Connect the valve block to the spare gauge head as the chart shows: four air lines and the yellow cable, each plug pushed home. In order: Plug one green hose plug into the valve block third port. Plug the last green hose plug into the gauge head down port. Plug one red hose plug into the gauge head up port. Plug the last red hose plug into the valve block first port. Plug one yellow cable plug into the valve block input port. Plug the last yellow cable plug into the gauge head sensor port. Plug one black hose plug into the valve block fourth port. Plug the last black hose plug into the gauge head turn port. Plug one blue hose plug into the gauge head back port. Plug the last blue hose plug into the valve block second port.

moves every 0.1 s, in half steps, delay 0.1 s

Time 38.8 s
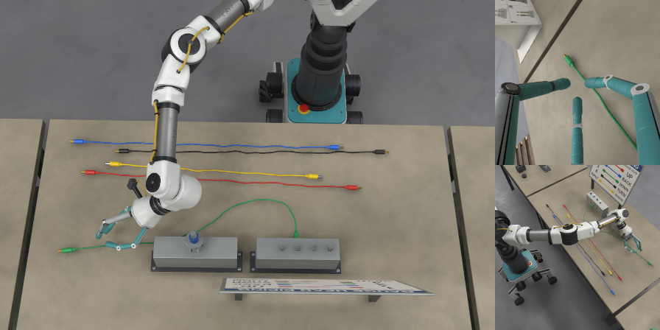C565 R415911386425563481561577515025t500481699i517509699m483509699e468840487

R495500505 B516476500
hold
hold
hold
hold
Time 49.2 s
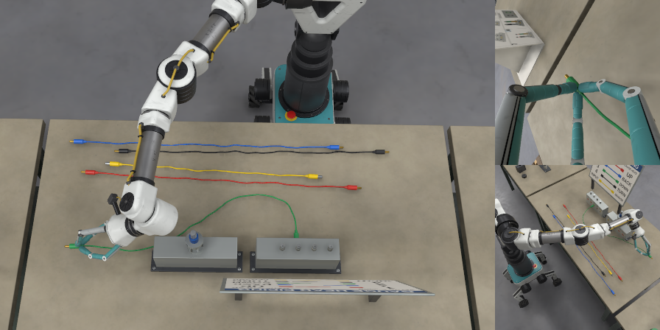C565 R401910381423564497564577503004t500493698i506505698m492505699e467849473

R535488552500488500500e418482563
R548486574500478500500e389474593
R556486585500468500500
R562488591500460500500
R576488599502448498500
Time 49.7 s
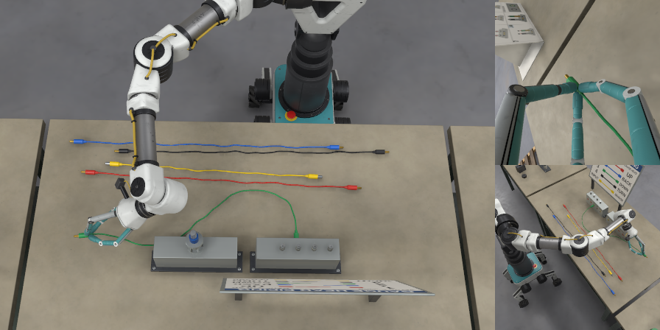C565 R408908390424563487562577510004t500493698i506505698m492505699e452845485

R592486605502436498500
R611486606502426498500
R624486601502420500500
R634488585502418500500
R640488570502418500500
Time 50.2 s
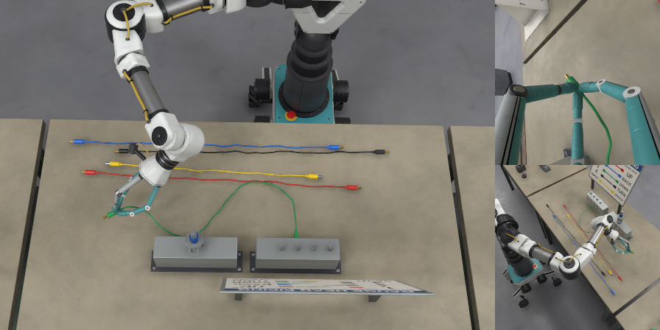C565 R427906406436564457552577536004t500493698i506505698m492505699e433844513

R644490554502418498500
R646492539502418498500
R647496525500418498500
R645496515500418500500
R650502503500418500500e492504531
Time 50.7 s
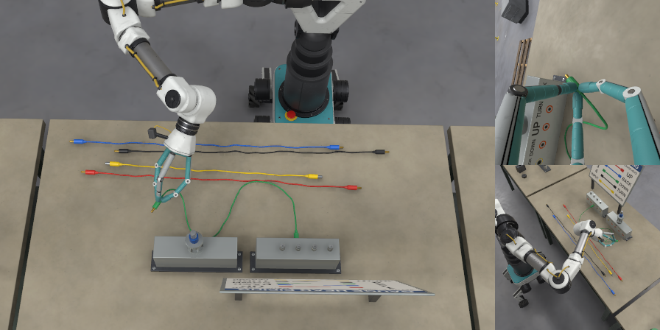C565 R455905413467565431527576559004t500493698i506505698m492505699e426847533

R652506488500422500500e499500504
R640520463500440498500e509490459
R623534439500460498500
R588540430
R554538434
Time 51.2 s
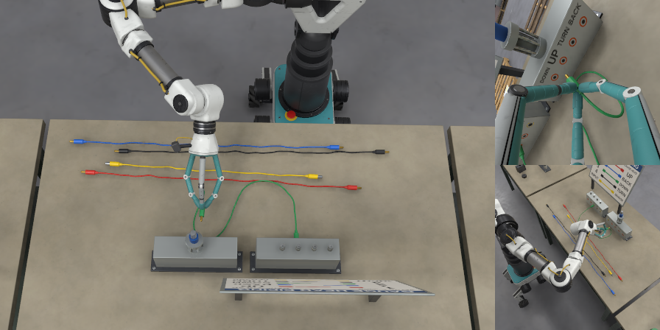C565 R483909407497565424502576565004t500493698i506505698m492505699e426846530

R527526456
hold
R505504491
hold
hold
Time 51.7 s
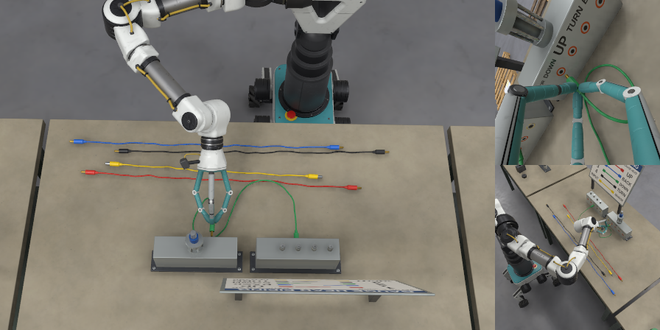C565 R488913400499565424500576565004t500493698i506505698m492505699e430846520

hold
hold
hold
hold
hold
R502498500
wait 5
R504496497498498500500
R503496496
R505496491
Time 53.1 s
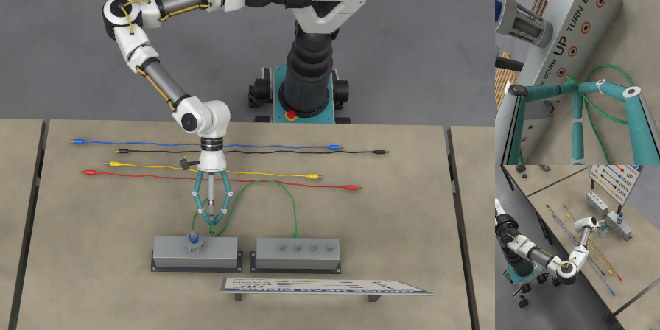C565 R488913399499565424500576565004t500493698i506505698m492505699e430846519

R505496491
R505496491
R503496490
R500496488
R500496488
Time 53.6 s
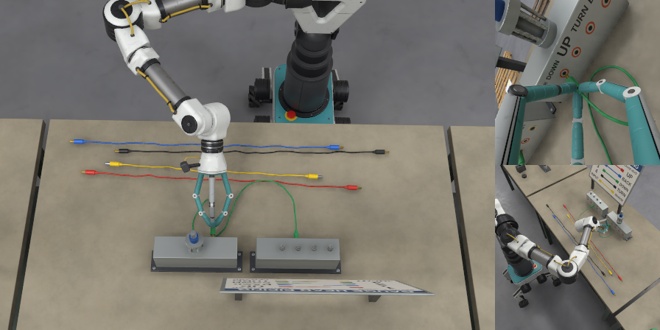C565 R488913398500564423500577564004t500493698i506505698m492505699e430846518

R502494488
R502494488
R502494486
R502494484
R502492482
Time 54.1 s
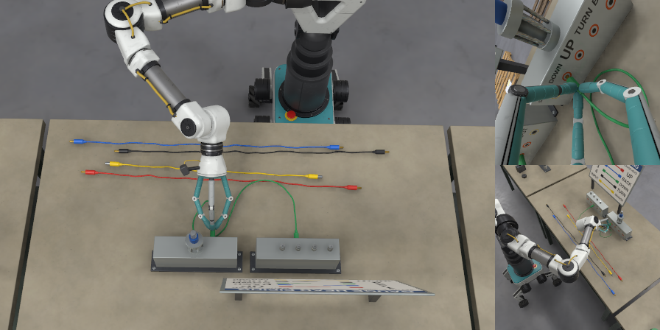C565 R488913395500564423500577564004t500494697i506506698m492506699e431846516

R501492480
R501492480
R501492478
R501492476
R501492476
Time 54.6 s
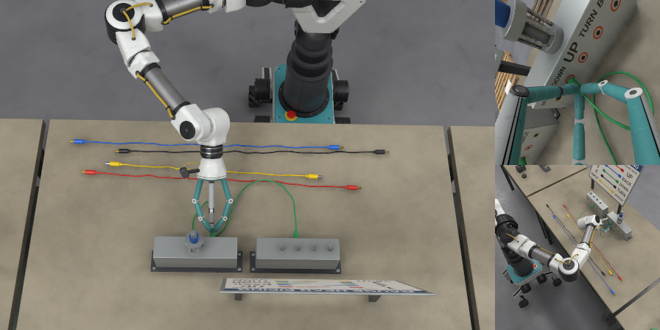C565 R488912393500565424500576565004t500497696i506509698m493508699e432846515

hold
R502496486
R501496494
R502498498
R502498502
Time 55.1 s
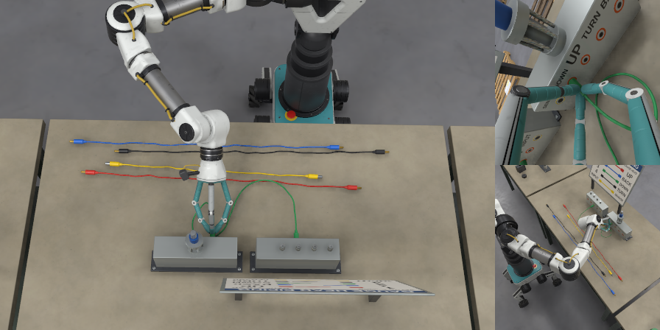C565 R488912392500565424500576565004t500498696i506510698m493509699e432845514

R503500506
R503502510
R504502514
hold
R504500512
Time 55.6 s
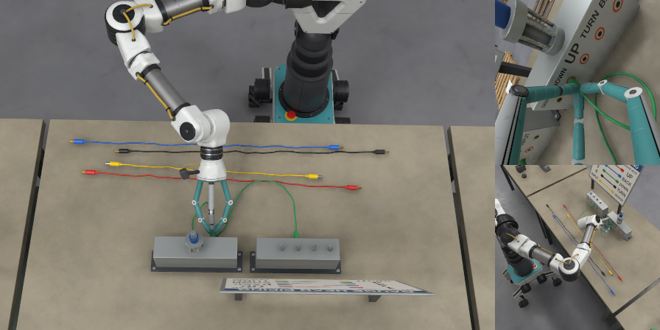C565 R488913393500564423500577564004t500495697i506507698m493507699e432846515

hold
hold
R503496504500500500500
hold
hold
hold
R502496502
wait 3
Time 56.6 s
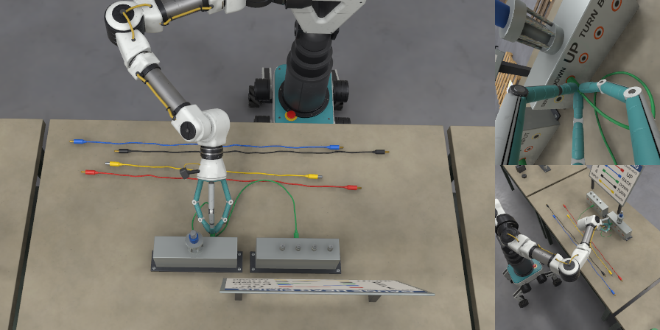C565 R488913393500564423500577564003t500494697i506506698m493506699e432846515

hold
R503498504t500510496i484489492m516489492
R501498508t500502499i494494496m507494496
R501498510t500492502i505501500m496501500
Rt500488503i510504501m491504501
Rt500488502i512506502m490506501
Rt500494501i506503502m494504501
Rt500499500m499501500
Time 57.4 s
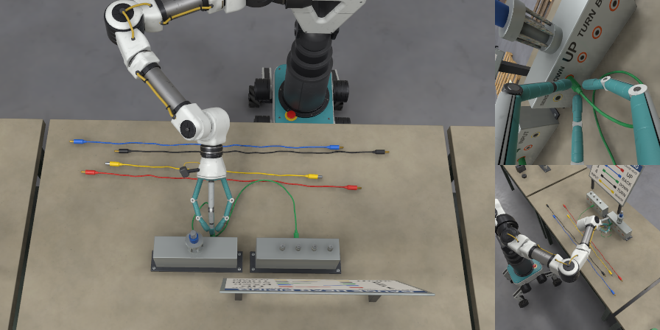C565 R488913394500564423500577564023t500482700i515509699m485509699e431846516

R502498502
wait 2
R501490508
R501474520
R493454537500506500500
R482434559500522500500
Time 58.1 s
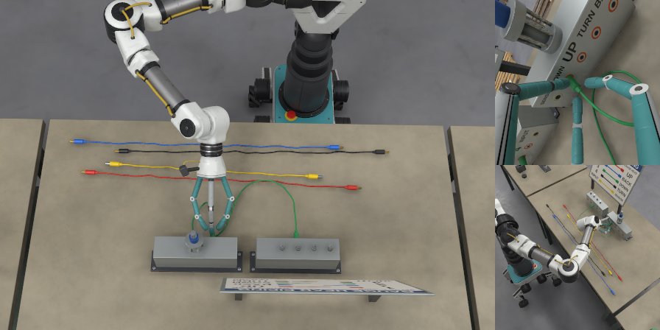C565 R488912395500564423500577564026t500481700i516509700m483510699e431846517

R467428573500540500500
R452434577500558500500
R435450575500568502500
R424466566500576502500e506480485
R415478562500578502500
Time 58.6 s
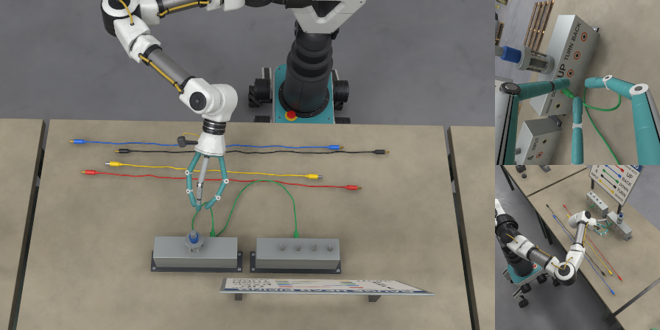C565 R478901408478564426518577561026t500481700i516509700m483510699e429844522

R413486558500580502500
R409490556500580502500
R409492556500582502500
R406494555500582502500
R406496553500580502500
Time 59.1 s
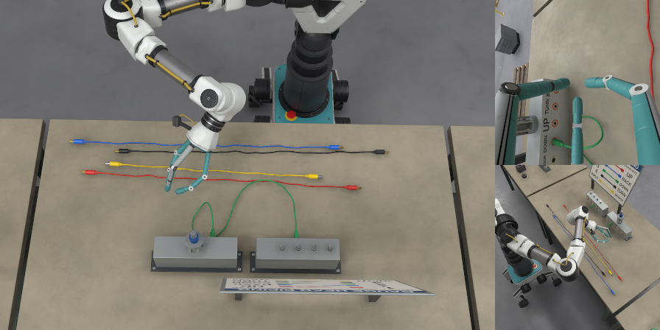C565 R459899420445564446546577545026t500481700i516509700m483510699e431842517

R404498551500580502500e512500472
R404500549500580502500e509500477
R401506547500580502500e511500476
R401512545500580502500
R401528541500574502500
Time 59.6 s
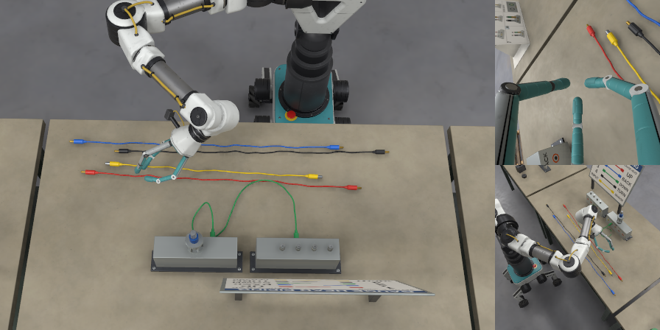C565 R439899431426564480562577516026t500481700i516509700m483510699e433842512

R398548540500566500500
R406562535500550500500
R423566528500532500500
R448554519
R471536512
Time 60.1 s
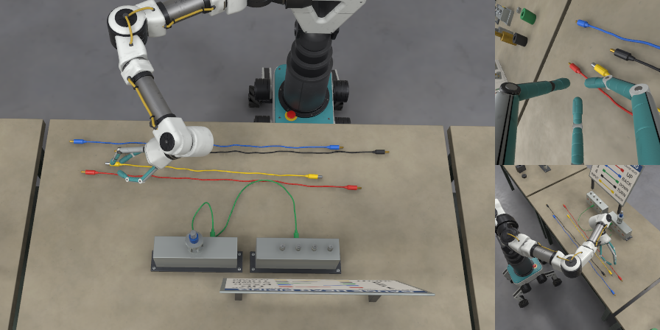C565 R421909440424564509564577493026t500481700i516509700m483510699e434845510

R489516506
hold
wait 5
R504496501
hold
hold
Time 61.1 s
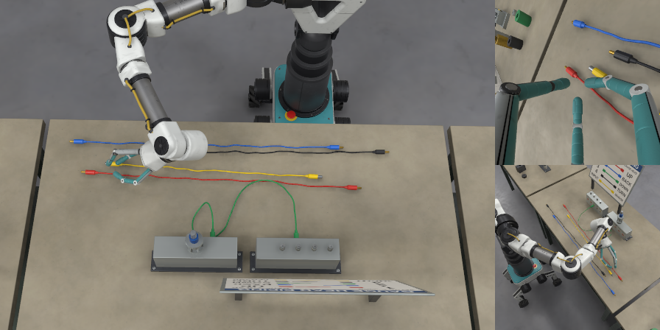C565 R419913440424564510564577493026t500481700i516509700m483510699e433847511

R488502502500498500500
R472512504500496502500
R450524507500492502500
R439534508498490502500
R432540507498490500500
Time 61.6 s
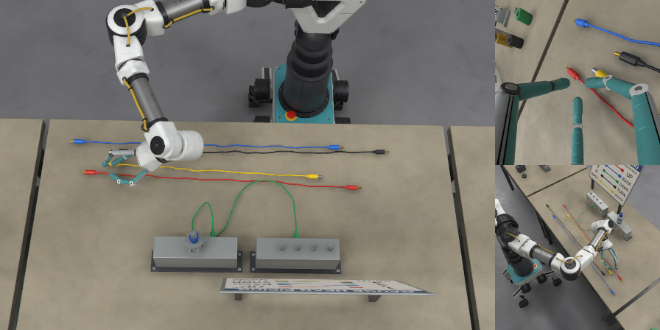C565 R414915440423563508563577494026t500481700i516509700m483510699e433848513

R434540507
R448536505
R462530505
hold
R490510503i500501499
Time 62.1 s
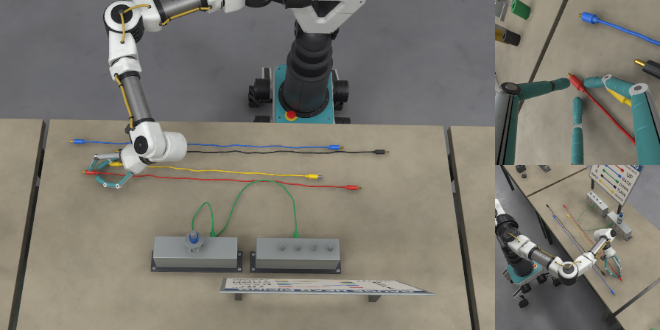C565 R404922441423563505563577496025t500481700i516507700m483510699e430850518

Ri500503500
hold
Ri500506501
hold
Ri500507501
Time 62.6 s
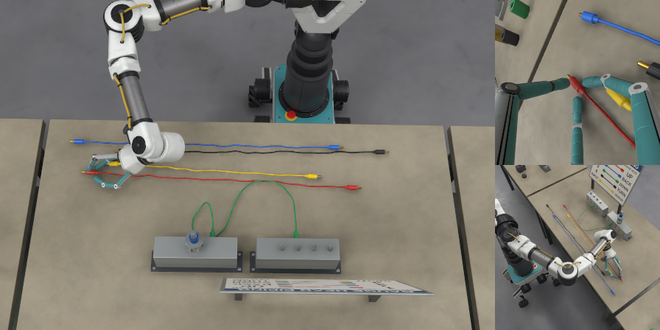C565 R403923441423564505564577496024t500481700i516506699m484509699e430850519

Rt500504500i496503501m502499501
R504502503t500505500i495501501m503498501
Rt500505500i495500500m504498500
Rt500505500i495500500m505498500
R504500501t500505500i496501500m505498500
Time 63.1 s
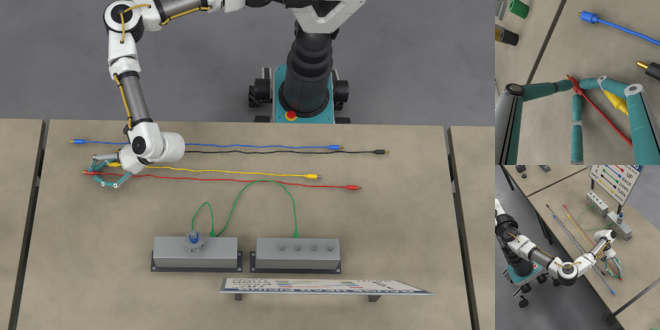C565 R403923441423564505564577496014t500486700i511503699m487506700e430851519

R504500501t500504500m505498500
Rt500504499i494500499m505497498
Rt500508497i490497497m510495496
Rt500508497i490497497m509495496
Rm509495496
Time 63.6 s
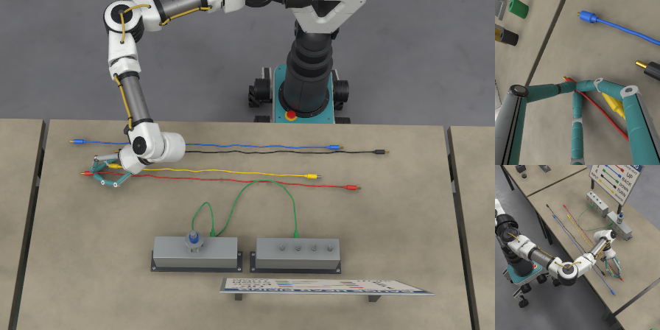C565 R403924441423564505563577496003t500491699i506501698m492504699e430851519

hold
Rm508496497
R502496502
R504484501
R508466501e500486500
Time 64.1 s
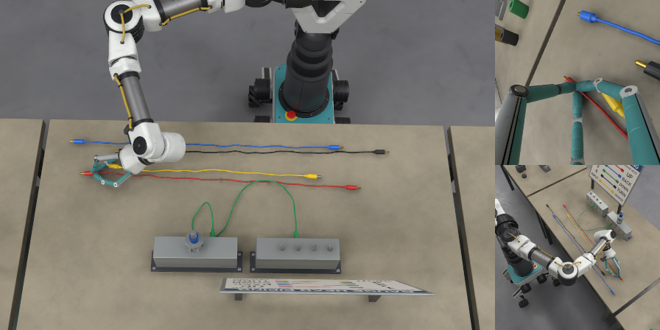C565 R403924441423564505563577496002t500492699i506501699m493504699e430851519

R518442502
R528424500t500498501i503502501m497501502
R536420501
R536432501
R526454501
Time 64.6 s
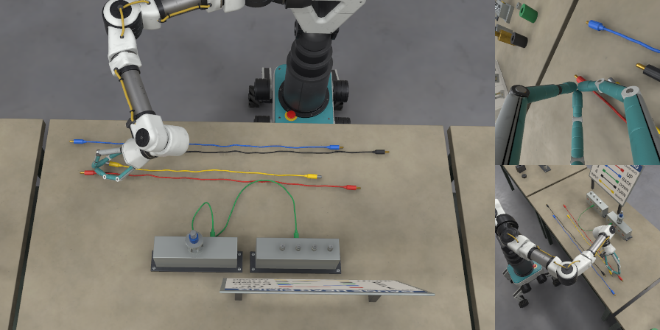C565 R407913441423564504564577496003t500492699i507504699m493504700e430847519

hold
hold
hold
hold
R498506502t500495500i504503500m495503500
R492516503t500489500i509506500m491505500
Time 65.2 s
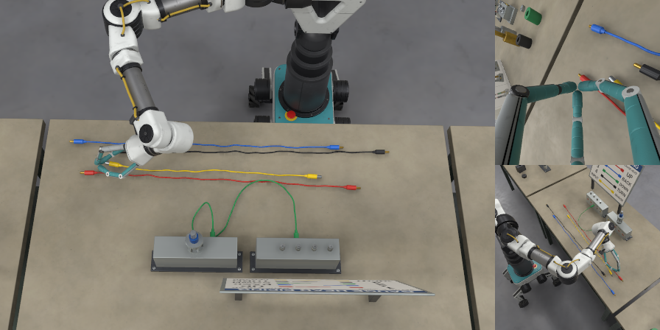C565 R409909441423564505563577496004t500492699i507504699m493504700e430846519

R488524504i508505500
R486528504
R488528504
R488528504
R488528504
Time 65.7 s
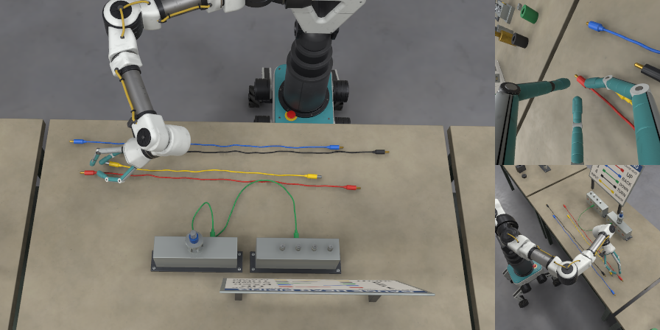C565 R407914441423564505563577496025t500481699i516509699m484509700e430847519

R488526502
R492518501
hold
hold
hold
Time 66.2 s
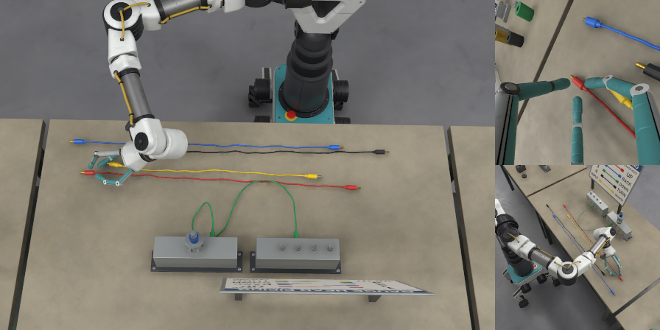C565 R405919441423564505563577496025t500481699i516509699m484509700e430849519

hold
R497508504500492500500
R491520505500486500500
R487526506500486500500
R487526506
R490516503
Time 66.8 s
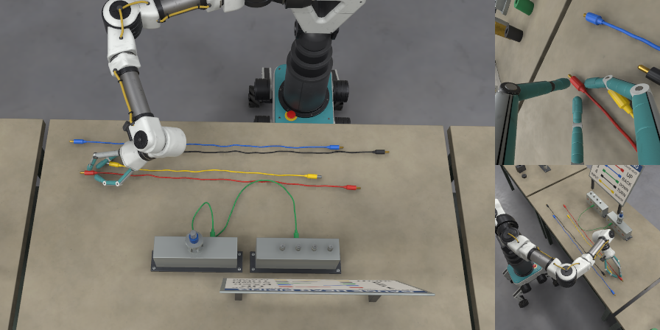C565 R403922441423564501564577500025t500481699i516509699m484509700e429850521

hold
hold
Ri501504501
Rm500501500
Ri501505501
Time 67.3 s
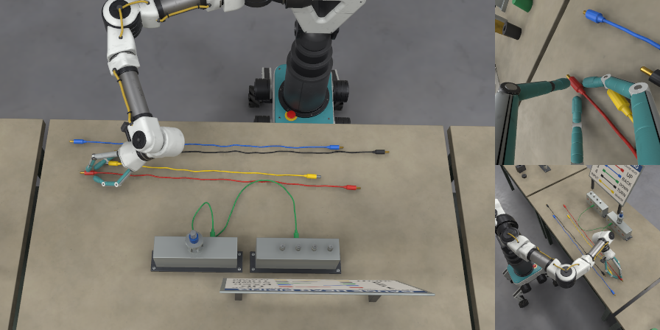C565 R402923441423564500564577500024t500481699i516506699m484508700e429850522

Ri500506501m499502500
Rt500503500i497502501m504499500
R502502502t500504500i496501500
R504504501t500504500i495500500m504498500
Rt500504500i495500500m504498500
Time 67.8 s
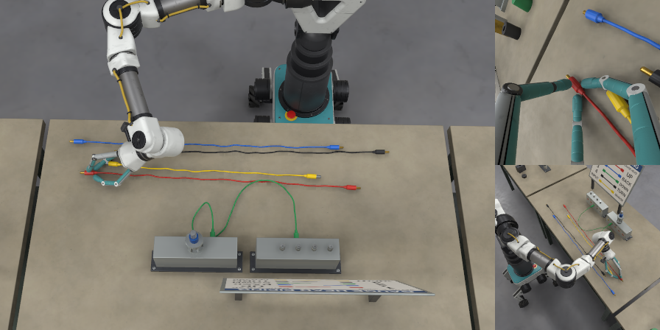C565 R402923441423564500564577501016t500484699i513505699m487507699e429850522

R504502501t500504500m504498500
Rt500504500i496501501m504498500
Rt500504500i498502501
Rt500505498i493499498m507497497
R502500502t500507497i490497496m510495496
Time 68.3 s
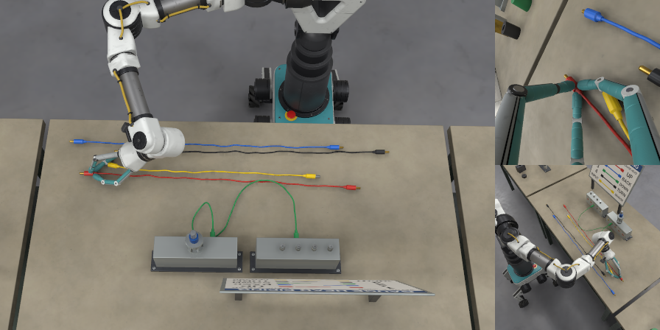C565 R402924441423564500564577500007t500489700i508502699m491504700e429850522

Rt500507498
Rt500507498i491497497m510494496
Rt500508498i490497497m512494496
R502496502t500509497i489496496m513493495
R504484501t500510497i487495495m514492494
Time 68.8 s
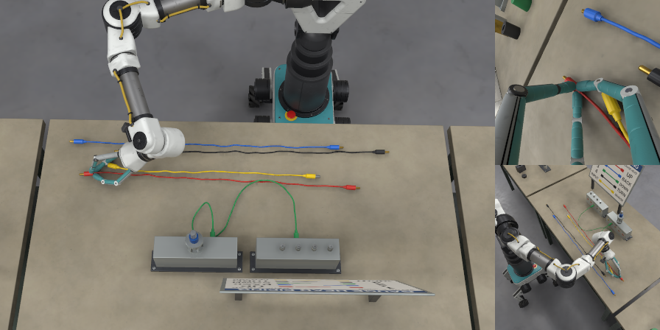C565 R402924441423564500564577500003t500491699i506501699m492504699e429850522

R508466501t500511496i486494494m516491493
R518440502t500512495i485493493m517490492
R527424503t500506498i491496496m509495496
R535420503t500505499i492496497m507496497
R537432503t500504499i493497497
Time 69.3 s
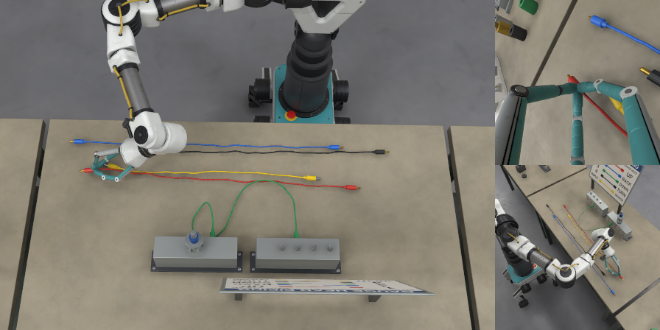C565 R405916441423564499564577500000t500494698i504502698m496503698e428849523

R529454502t500504499i493497498m506496498
R518474502t500503499i495498498m505497498
Rt500502500i495498499m504497499
Rt500498501i503503501m497502501
Rm497502501
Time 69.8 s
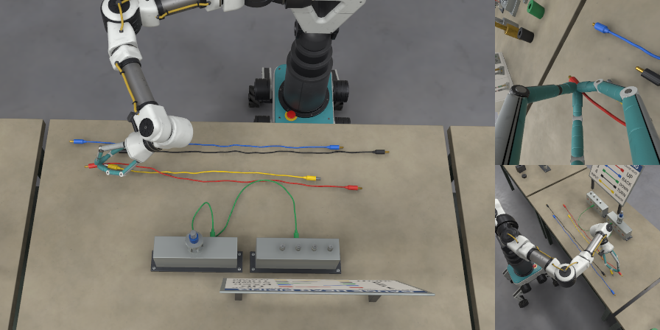C565 R409909441423564500564577500000t500493699i505502699m495503699e429847523

hold
Rm499500500
hold
R500498502
R496508503
R490520501i499500500
R482536502
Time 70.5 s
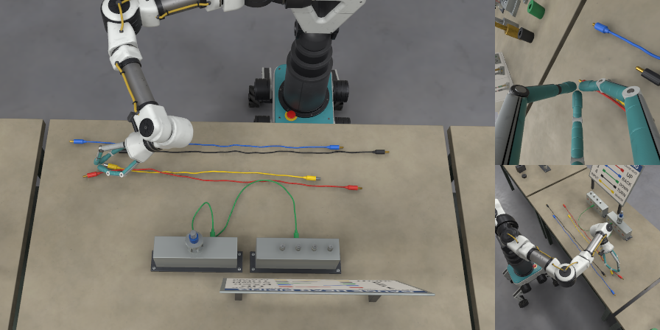C565 R409910441423564500564577500005t500492699i508505700m493504699e429847522

R478544503
R480542503
R484532502
R490520501
hold
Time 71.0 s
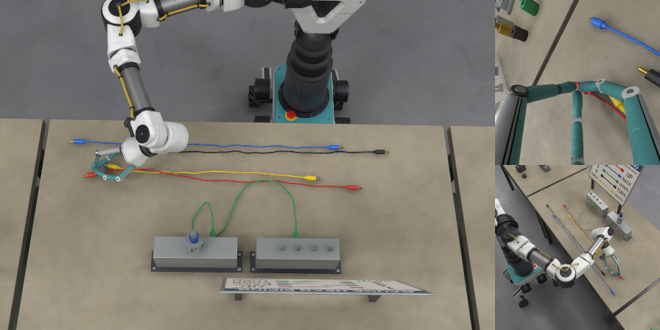C565 R405917441423564500564577500004t500492699i507505700m493504699e429849523

hold
hold
hold
Rt500497500i503501500m497502500
Rt500491500i508504500m493505500
Rt500491500i509505500m492505500
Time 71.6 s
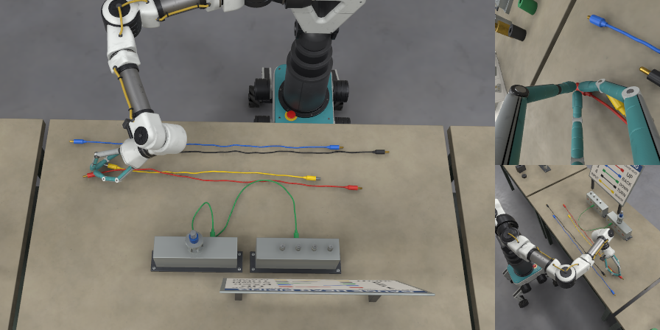C565 R404919441423564500564577500006t500491699i507505700m492504699e428850523

hold
Rt500498500
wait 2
R502494502
hold
R502492502
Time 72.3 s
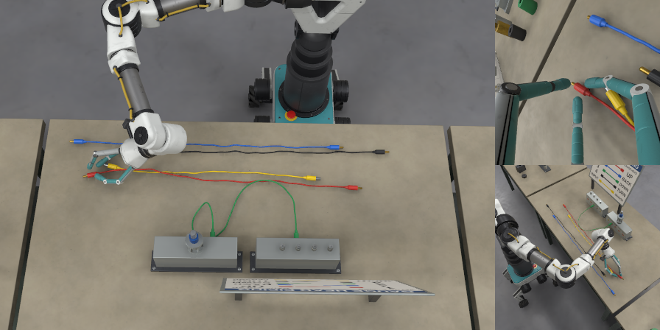C565 R404918441423564500564577500025t500482699i516510700m484509699e428850523

R502490502
hold
hold
hold
hold
R507504505500488500500
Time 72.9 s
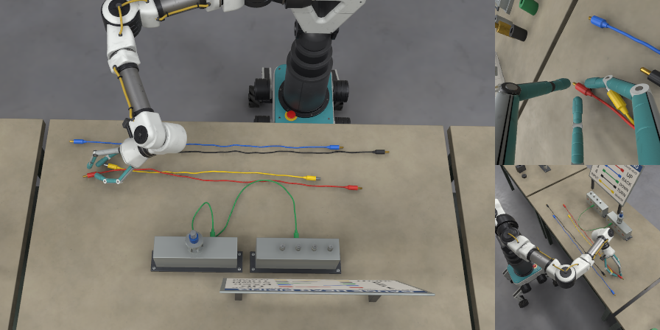C565 R404918441423564500564577500025t500481699i516510700m484509699e428850523

R509512507500476500500
R507520509500464500500
R503524508500462500500
R499524504500470500500
R496522503
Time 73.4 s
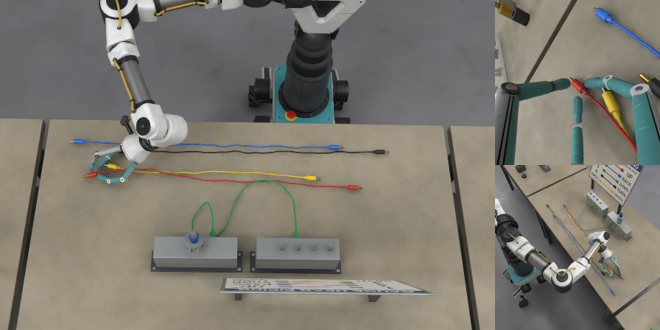C565 R405921441424564487563577511025t500481699i516510700m484509699e426850529

R498514500
hold
hold
R500500502
hold
